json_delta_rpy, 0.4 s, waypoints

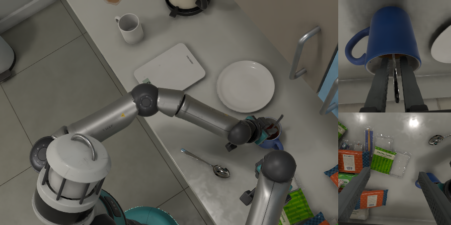R 449 -202 302, 0 0 -100, 0 100 0, 80. L 610 -18 85, 58 3 -82, -5 100 0, 17. Camera 237 -341 1434, 9 38 -92, 84 -53 -13

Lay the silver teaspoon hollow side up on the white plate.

{"right": {"position": {"x": -0.2, "y": 0.1, "z": 0.0}}, "left": {"position": {"x": 4.1, "y": 0.2, "z": -8.0}, "rotation": {"roll": 0.0, "pitch": -0.2, "yaw": -0.9}}}
